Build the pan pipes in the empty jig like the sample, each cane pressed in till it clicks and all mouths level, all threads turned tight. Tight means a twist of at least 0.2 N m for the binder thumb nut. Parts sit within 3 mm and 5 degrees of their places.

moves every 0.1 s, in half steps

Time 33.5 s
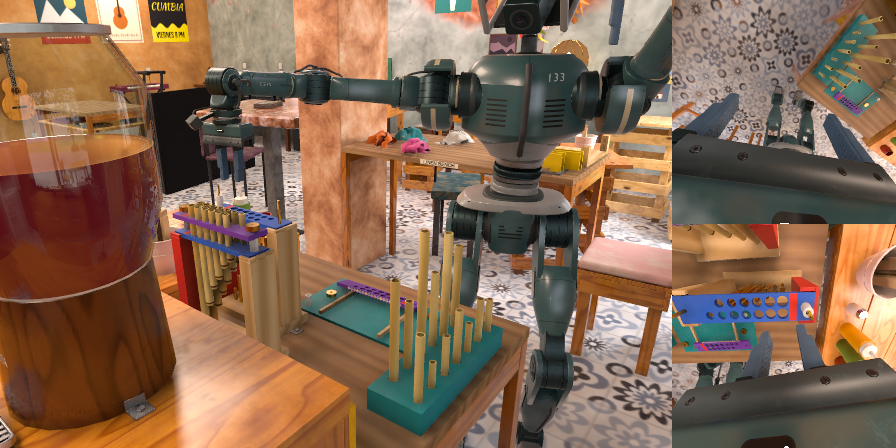C520 R435574528500600499412500547032e481528587 L620503452499600500404500529110e670476501

R536514489500426497500
R536514489502424499500e501500512
R537514490500424500500e499498513
R537514490499424498500
R536516492499424498500
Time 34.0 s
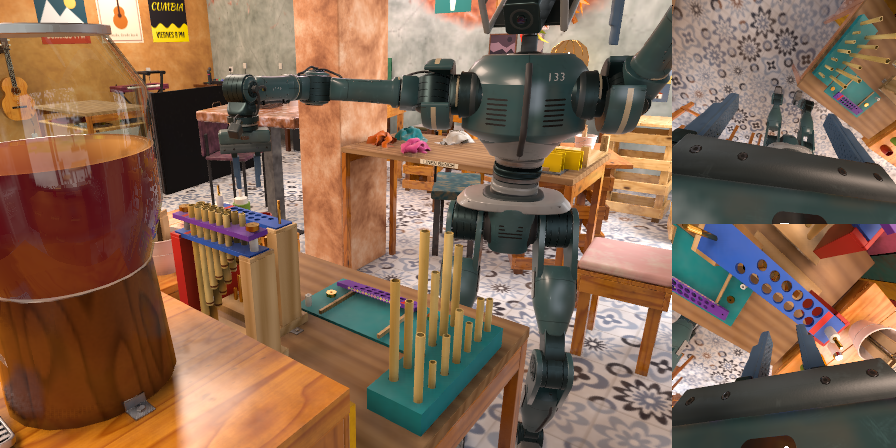C520 R446578525501600499404501474032e481529591 L620503452499600500404500529110e670476501

R536516492500424500500
R537514490500424500500
R537512490500424500500
R537514493502424499500
R535514494502426499500
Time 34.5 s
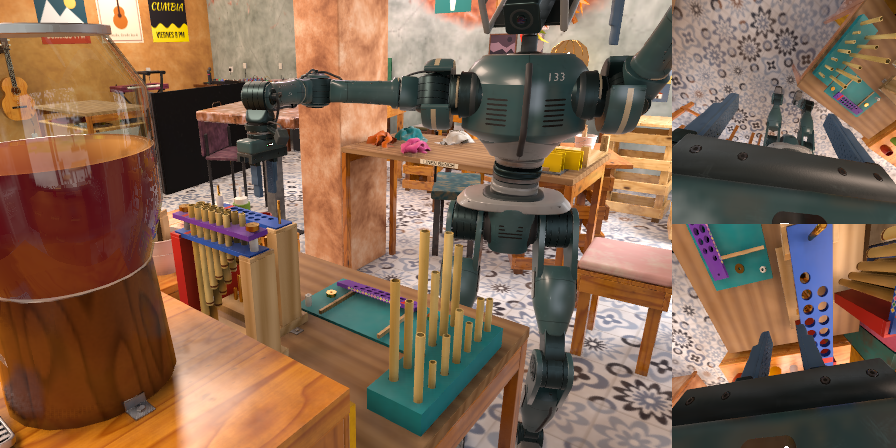C520 R456582523500600500443500418032e481531593 L620503452499600500404500529110e670476501

R537514493499426498500
R537516493499424498500
R537520493499424498500
R537524493500424500500
R537530493500424500500
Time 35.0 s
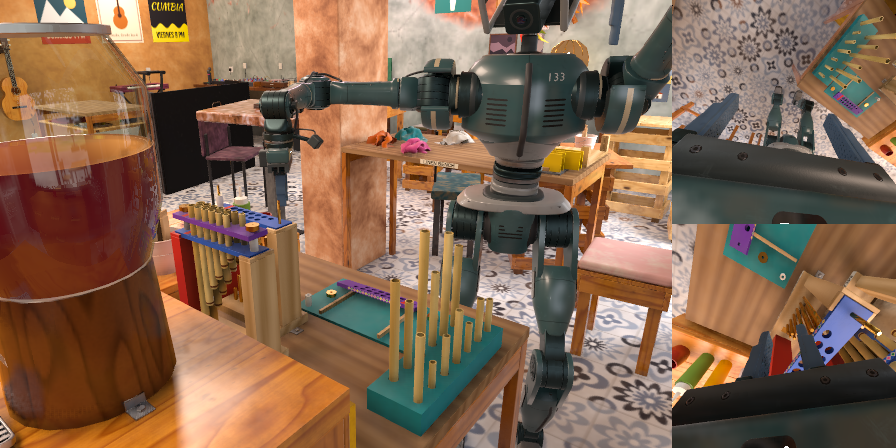C520 R466587521500600499509499400032e482532595 L620503452499600500404500529110e670476501

R535540494502424499500
R535552494502426499500
R534566496500428500500e500502493
R534586496500430500500e501504487
R529600496500440500500e500508483
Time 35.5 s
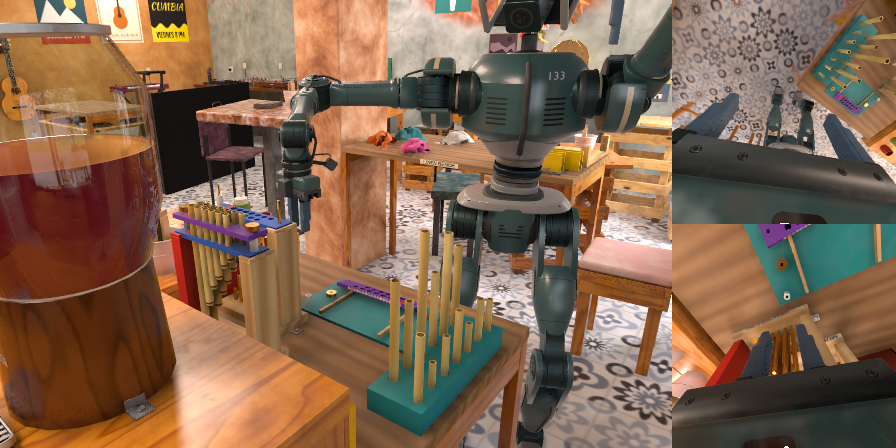C520 R475605520500600500568500427032e481533593 L620503452499600500404500529110e670476501

R520610498500454500500e496512473
R512610499500472500500e497510468
R506610501500486500500e499512461
R503594500
R500566500
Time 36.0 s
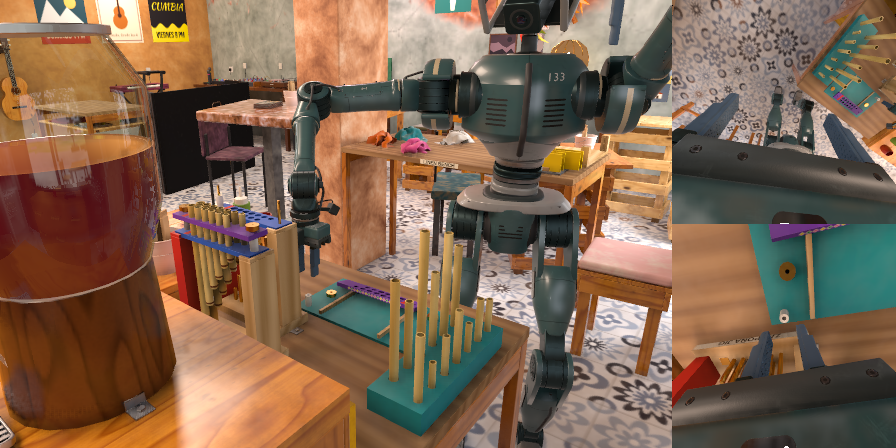C520 R477632519501600500580500441032e481537583 L620503452500600500404500529110e670476501

R500536500497500500500
R500516500
hold
hold
hold
R498512501
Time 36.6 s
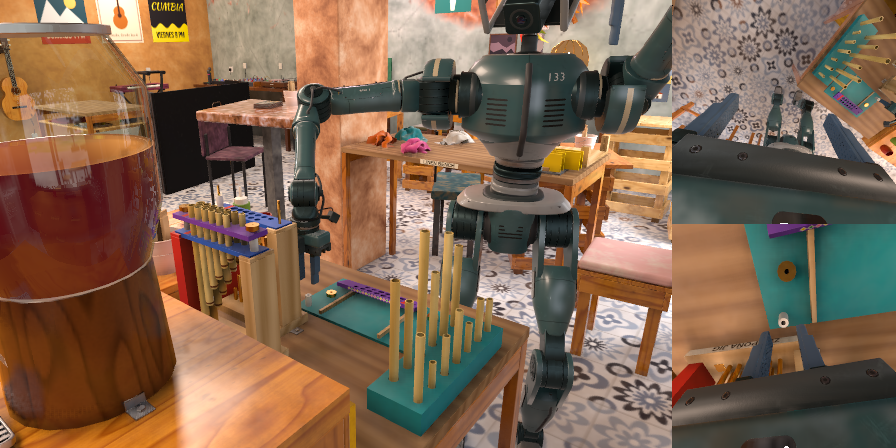C520 R477635519501600499580499441032e481538582 L620503452499600500404500529110e670476501

R497528500
R497546500
R499554498
R500550500501500502500
R500536500
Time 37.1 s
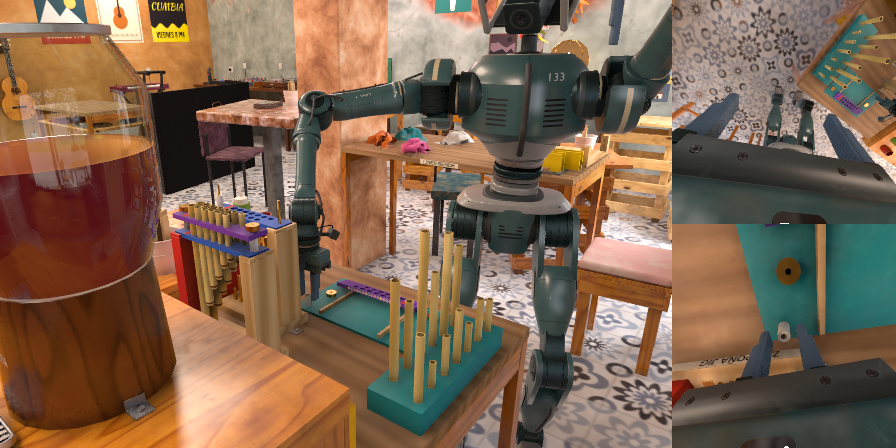C520 R477646519501600500580499440032e482542576 L620503452499600500404500529110e670476501

R500518500
R500506500
hold
hold
R500500500500500500497
hold
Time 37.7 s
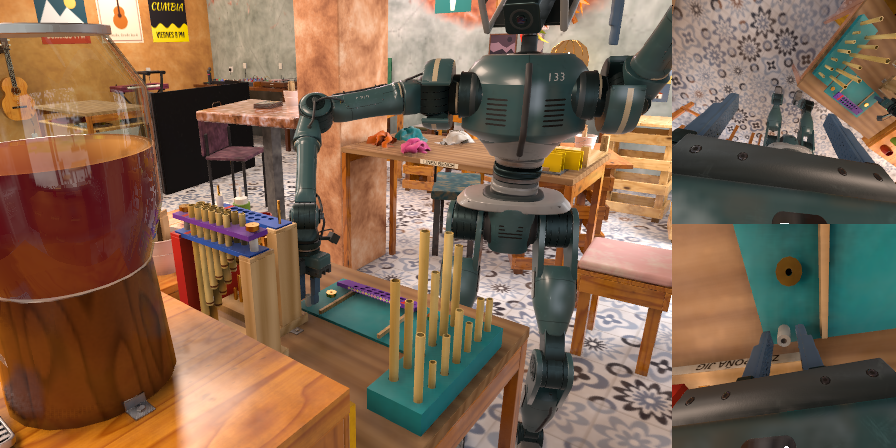C520 R477649519500600500580500440029e482543574 L620503452499600500404500529110e670476501

R500500500500500500497
hold
R500500500500500500497
hold
R500500500500500500497
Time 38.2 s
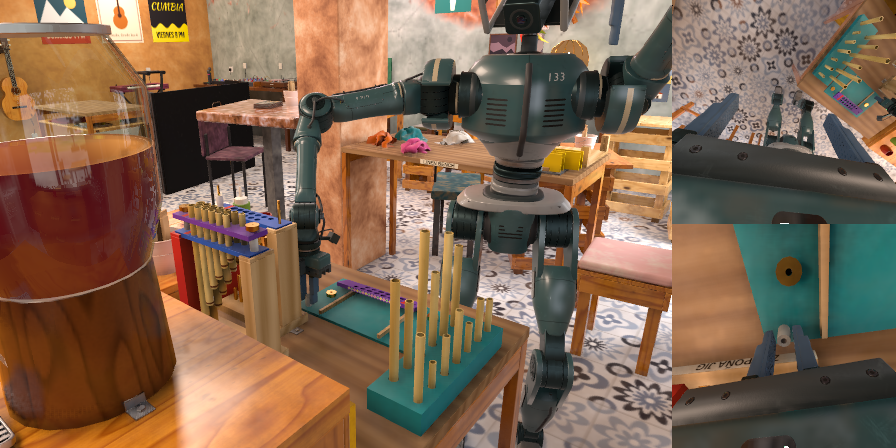C520 R477649519500600500580500440023e482543574 L620503452499600500404500529110e670476501

hold
R500500500500500500497
hold
R500498500500500500497
hold
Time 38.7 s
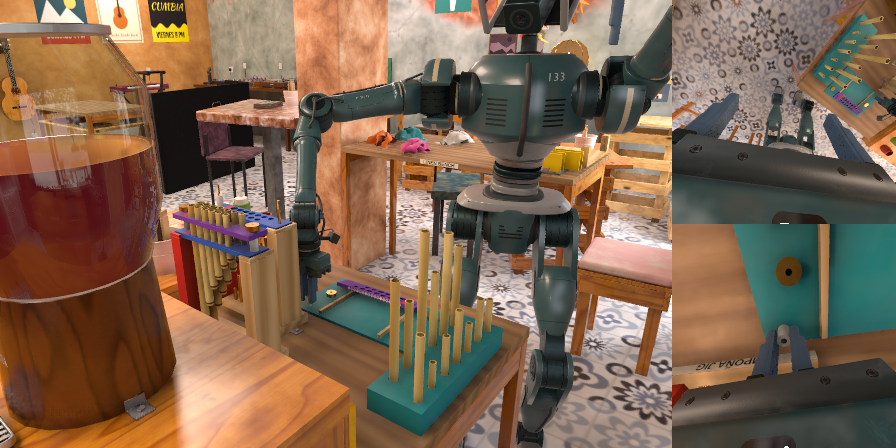C520 R477649519500600500580500440015e482543574 L620503452499600500404500529110e670476501

R500500500500500500497
hold
R500498500500500500497
R500486500
R500466500
R500438500
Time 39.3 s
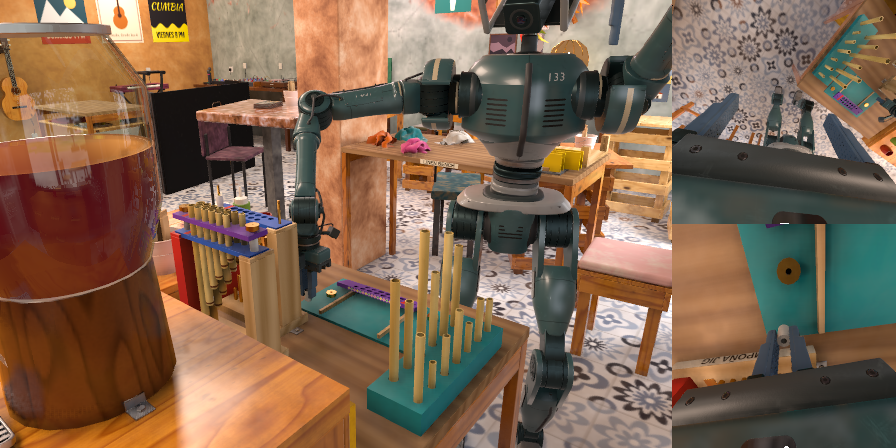C520 R477644519500600500580500440015e482542576 L620503452499600500404500529110e670476501

R500414500
R500400500
R502396499
R502396499
R499394498500502497500
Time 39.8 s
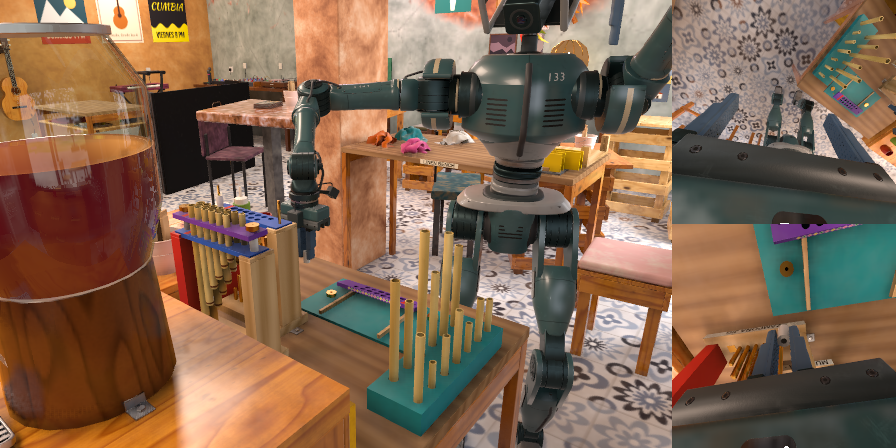C520 R477617519500600500581500441015e481536589 L620503452499600500404500529110e670476501

R498394497500508497500
R498394494502514499500
R496396491500522500500e501480504 Le499500498
R492396486500534500500
R488402479500550500500
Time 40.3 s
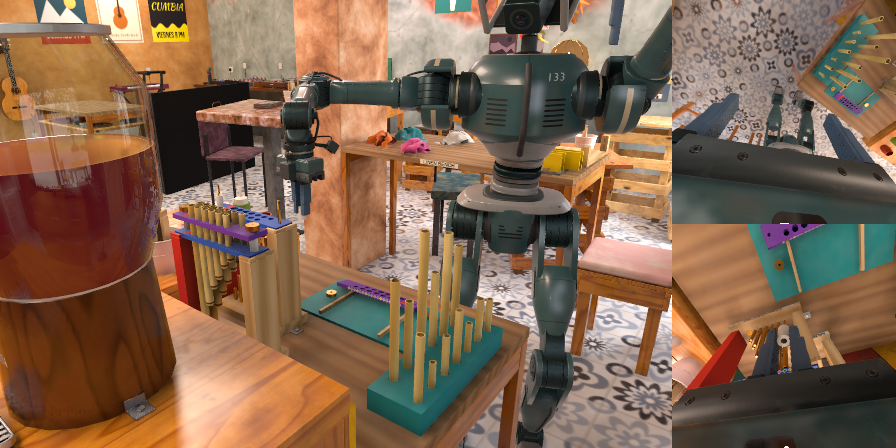C520 R476589517501600499566499425015e481531593 L620503452500600500404500529110e670476501

R484414474502562499500
R482434471500568500500
R484452470500570500500
R484466470501570502500
R484474470501570502500
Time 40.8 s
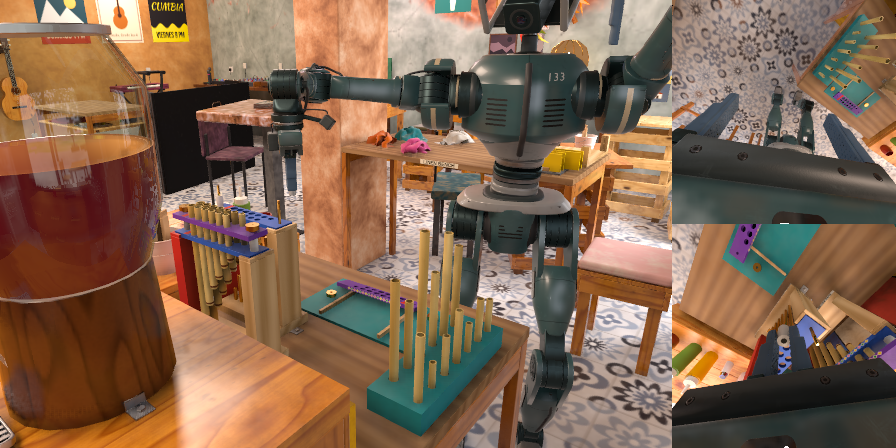C520 R471574509501600500510500400015e481527584 L620503452499600500404500529110e670476501

R484482470500570500500e504480468
R482484471500570500500
R482484471498570501500
R485486472498570501500
R485490472500566500500
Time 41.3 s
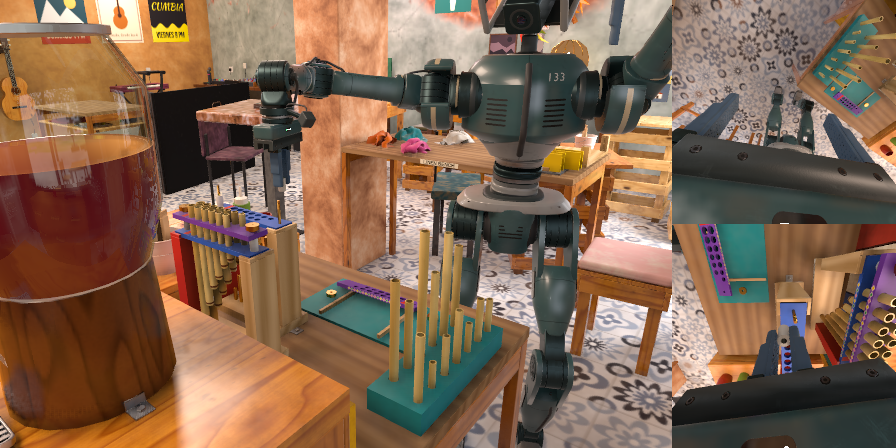C520 R467570502501600499449500414015e483523576 L620503452499600500404500529110e670476501

R487494475500560500500
R490506483500544500500
R493514490500526503500
R497512495
R499506498500502500500
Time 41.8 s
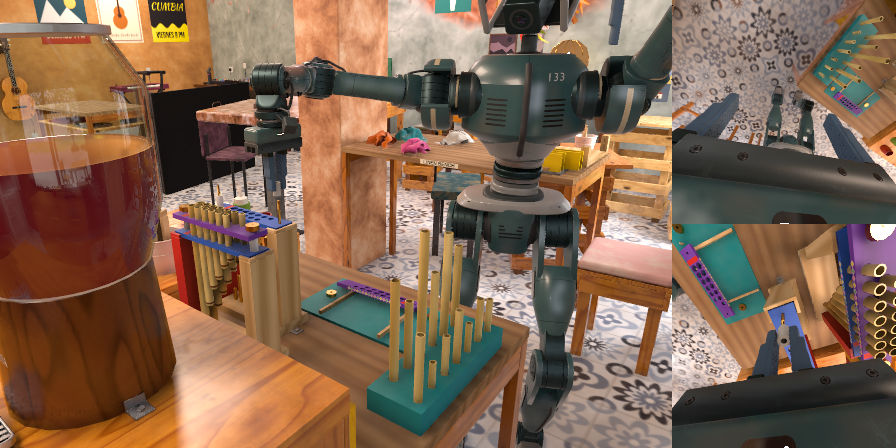C520 R465572498501600500427500432015e483522571 L620503452499600500404500529110e670476501

hold
hold
R501508502
R502516503
R501524502
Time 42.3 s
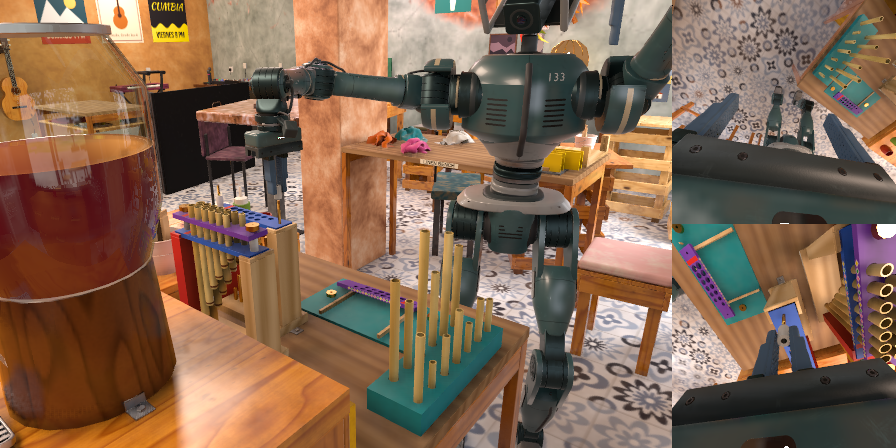C520 R465574499501600500427501432015e483523571 L620503452499600500404500529110e670476501

R500530500
R500546500
R500556500
R500552500e500510503
R500538500e500504500
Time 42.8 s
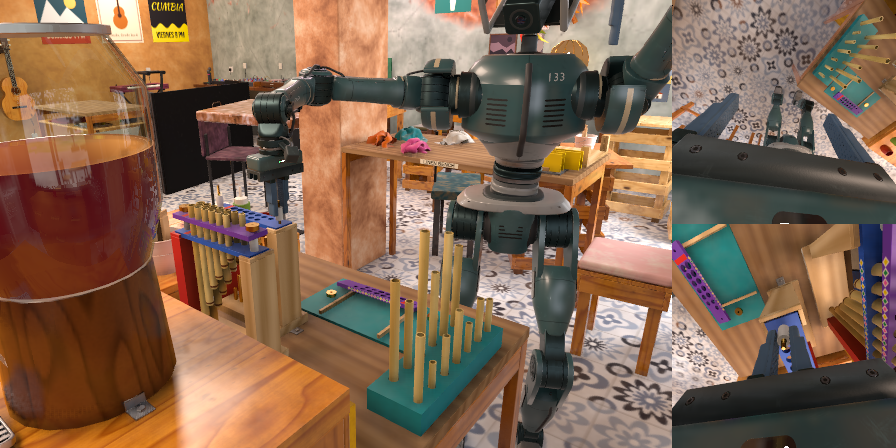C520 R465586499501600500427501432015e483526571 L620503452499600500404500529110e670476501

R500518500
R500506500
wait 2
R500500500500500500540
R500500500500500500540
R500500500500500500538
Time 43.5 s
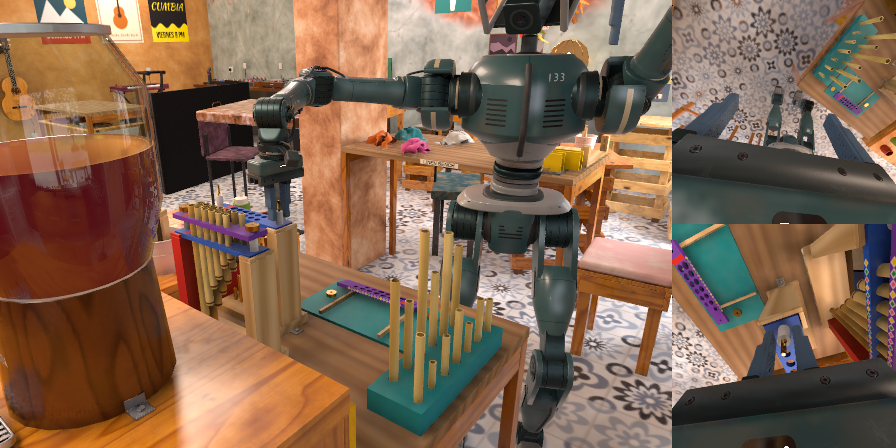C520 R465588498501600500427501432027e483527571 L620503452499600500404500529110e670477501

hold
hold
hold
hold
hold
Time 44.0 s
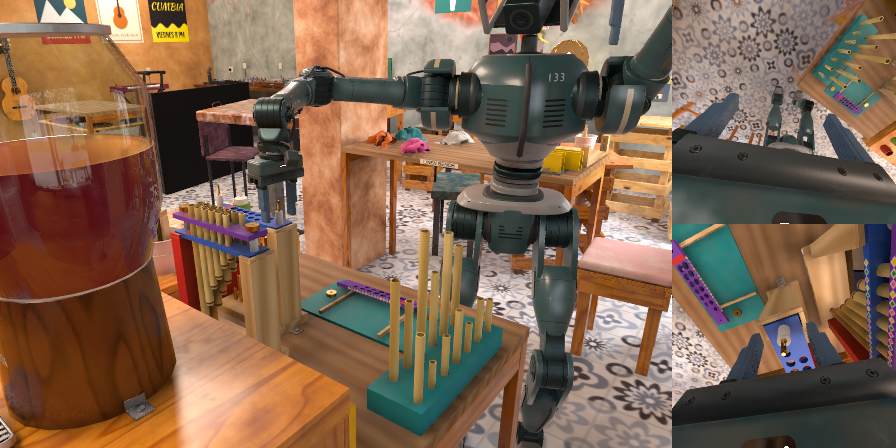C520 R465588498501600500427501432056e483527571 L620503452499600500404500529110e670477501

R500490500
R500474500
R502452499
R506432501
R525436504497500502500
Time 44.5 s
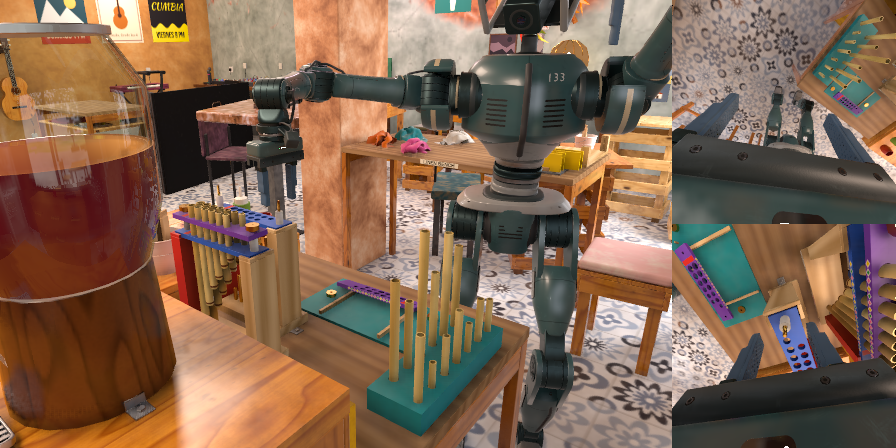C520 R466577499501600499427500432056e483524572 L620503452500600500404500529110e670477501

R557466511496498505500
R579506517496496505500
R593534520495494506500
R595550523493494505500
R595558526493494505500
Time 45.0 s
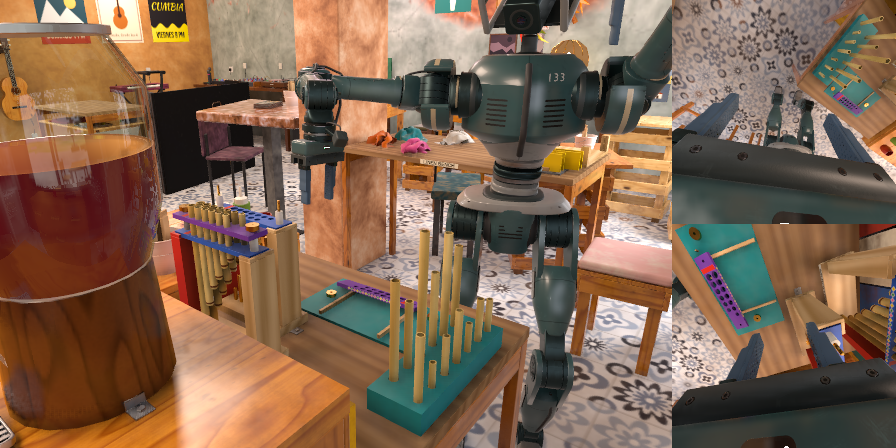C520 R488582504495600494430492429056e482526581 L620503452499600500404500529110e670477501

R591562528493494505500e498512521
R591564531493494505500e499508516
R589562532493494505500
R588566533493494505500
R583568534493494505500
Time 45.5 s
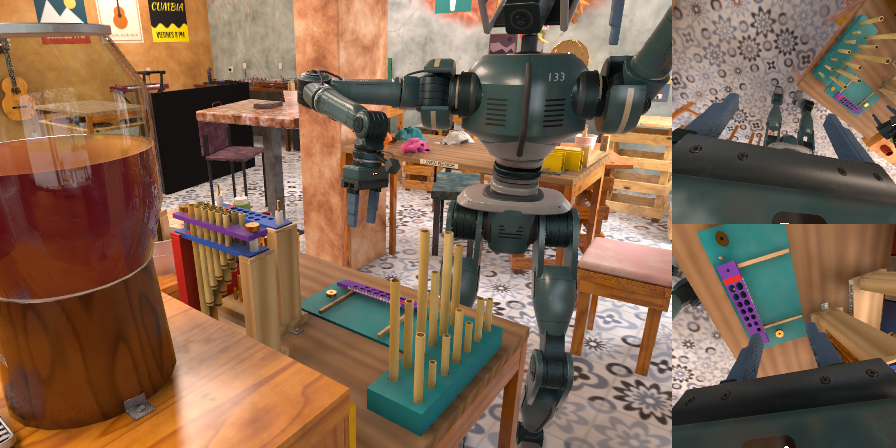C520 R512599512490599488434484426056e481529584 L620503452500600500404500529110e670476501

R579572535493494505500
R574576535493496505500
R567584536495496503500
R556590531495496503500e508526445
R543596523497496502500e511536443
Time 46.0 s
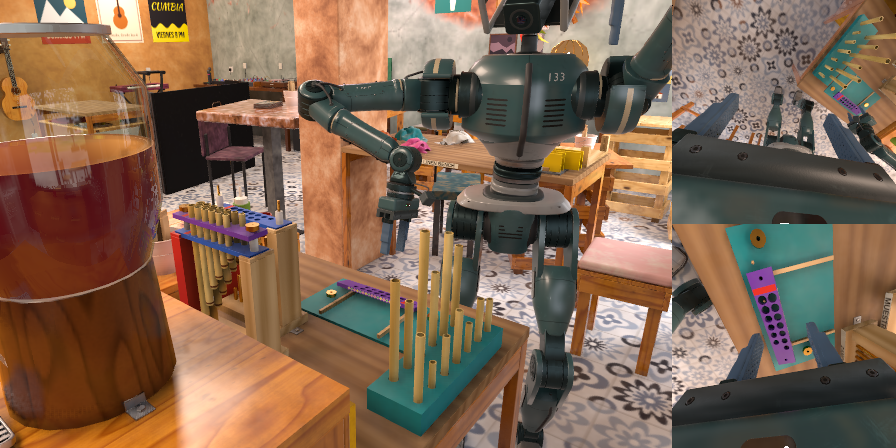C520 R529620521486597482438478425056e482535574 L620503452499600500404500529110e670476501

R530586515e508548463
R514566510498498501500e508544480
R505536504e503524493
R501514502
hold
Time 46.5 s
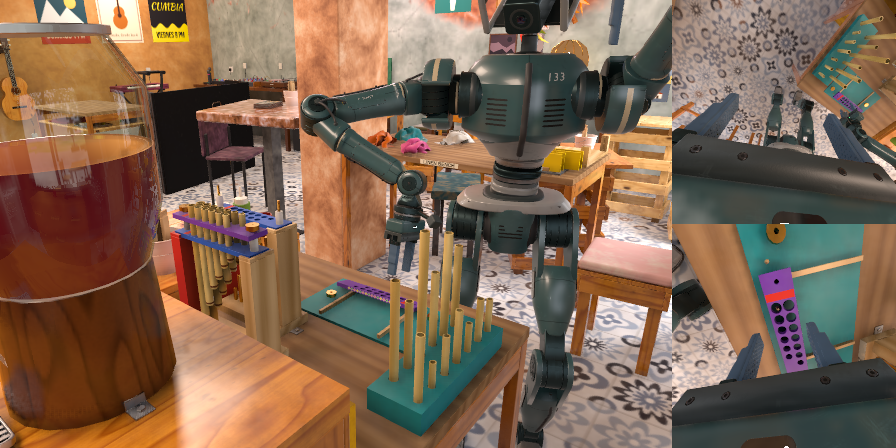C520 R532633523486597481439477424056e484544568 L620503452499600500404500529110e670476501

R499500498
hold
R498508497
R495524496
R491546491
R489564488
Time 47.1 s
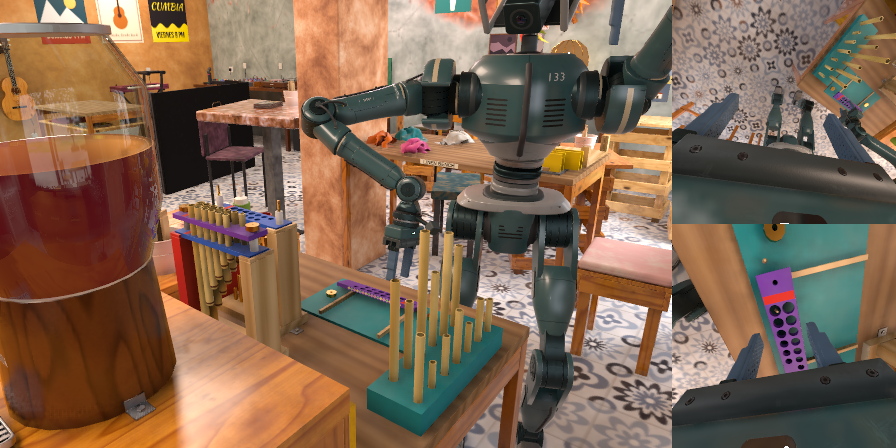C520 R531638522486597482439477424056e484546566 L620503452499600500404500529110e670476501

R488566487497500500500
R490552490
R495532493
hold
R500502500
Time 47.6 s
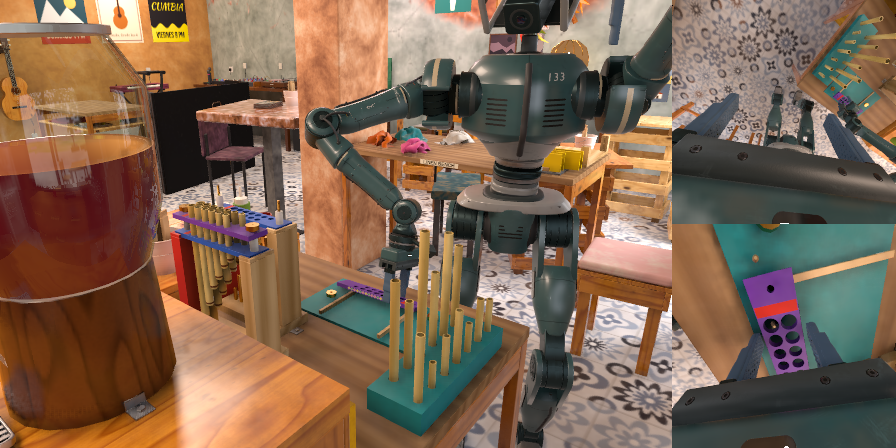C520 R529649519486597481438476425056e486552563 L620503452499600500404500529110e670476501

hold
R500500500
R500500500500500500493
hold
R500500500500500500493
hold
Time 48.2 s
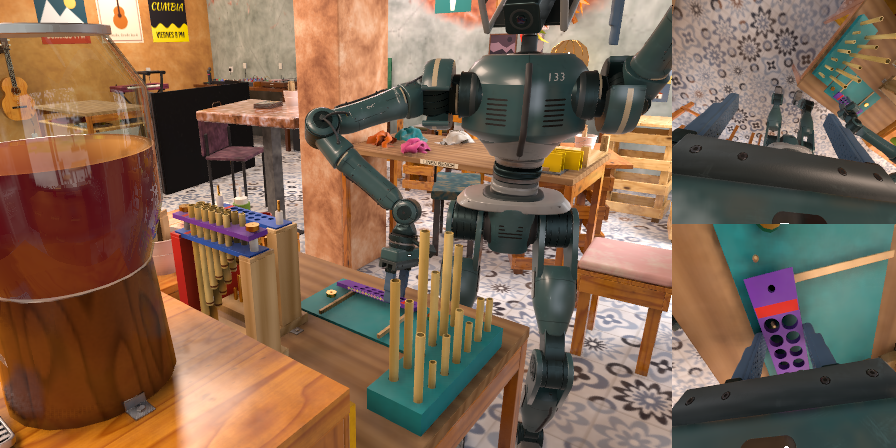C520 R529649519486597480438476425048e486552563 L620503452499600500404500529110e670476501

R500500500500500500493
hold
R500492500e499490496
R500476500
R502448499
R500418500
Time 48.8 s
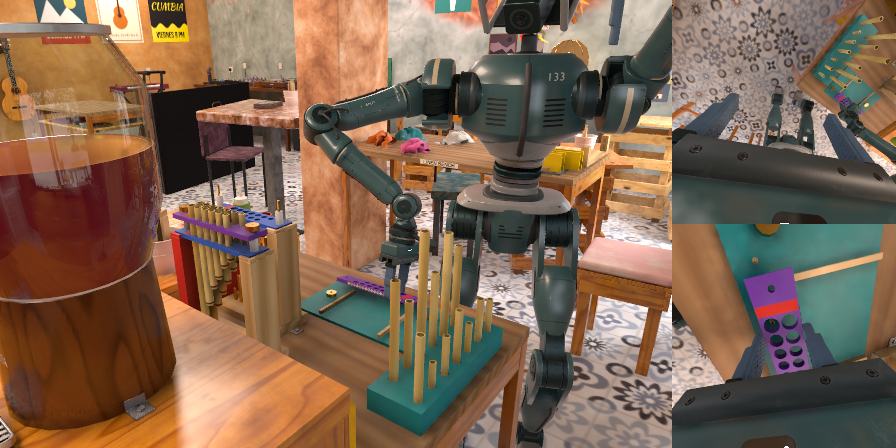C520 R529644519486597480439476425047e485548565 L620503452499600500404500529110e670476501

R500396500
R500390500
R497390500503504500500
R495388496503508500500e492454530 Le501500502
R490388493502514499500e495456528 Le501500502
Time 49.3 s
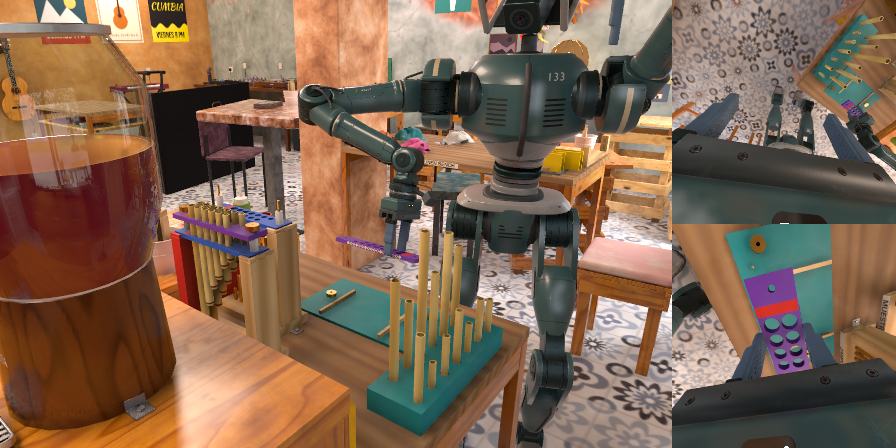C520 R529615519486597481437477426047e482537574 L620503452499600500404500529110e670476501

R480390490502524499500e499464523
R468398486503538498500e498466518
R454404481503554498500
R443416479502564496500
R438430478502570496500
